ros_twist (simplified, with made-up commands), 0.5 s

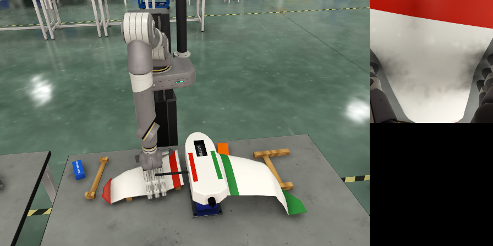R 429 -98 18, 0 0 -100, 100 3 0, 152, tips 0 -113 162, 30 111 164, 0 111 164, -30 110 164. Base. Camera 1331 -142 981, -79 17 -59, 23 97 -2

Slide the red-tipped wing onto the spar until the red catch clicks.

twist: {linear: {x: 0.000, y: 0.000, z: -0.003}, angular: {x: 0.00, y: 0.00, z: 0.00}}
gripper: {position: 0.152}
thumb: {thumb_x: 0.000, thumb_y: 0.021, thumb_z: 0.018}
index: {index_x: 0.000, index_y: -0.024, index_z: 0.018}
middle: {middle_x: 0.000, middle_y: -0.026, middle_z: 0.020}
ring: {ring_x: 0.000, ring_y: -0.023, ring_z: 0.018}
cmd_vel: {linear: {x: 0.000, y: 0.000}, angular: {z: 0.000}}
